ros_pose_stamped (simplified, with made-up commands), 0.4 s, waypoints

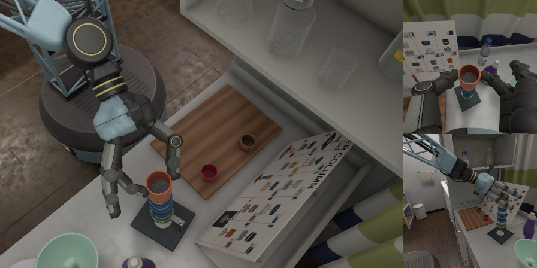R 766 -323 280, 80 -22 -56, -25 -97 1, 43, tips 0 -35 176, 30 95 176, 0 31 178, -30 94 176. Camera 968 -471 909, -28 39 -87, 74 67 6
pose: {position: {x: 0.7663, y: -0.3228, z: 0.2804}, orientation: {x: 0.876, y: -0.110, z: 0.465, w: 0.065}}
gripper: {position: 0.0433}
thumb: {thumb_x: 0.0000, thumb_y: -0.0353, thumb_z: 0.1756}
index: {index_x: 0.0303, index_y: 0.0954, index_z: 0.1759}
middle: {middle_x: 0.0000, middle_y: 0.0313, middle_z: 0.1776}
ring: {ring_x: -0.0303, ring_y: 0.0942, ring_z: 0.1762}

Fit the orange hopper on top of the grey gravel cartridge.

pose: {position: {x: 0.7651, y: -0.3226, z: 0.2703}, orientation: {x: 0.876, y: -0.110, z: 0.465, w: 0.065}}
gripper: {position: 0.0286}
thumb: {thumb_x: 0.0000, thumb_y: -0.0138, thumb_z: 0.1697}
middle: {middle_x: 0.0000, middle_y: 0.0003, middle_z: 0.1667}
ring: {ring_x: -0.0303, ring_y: 0.0941, ring_z: 0.1762}
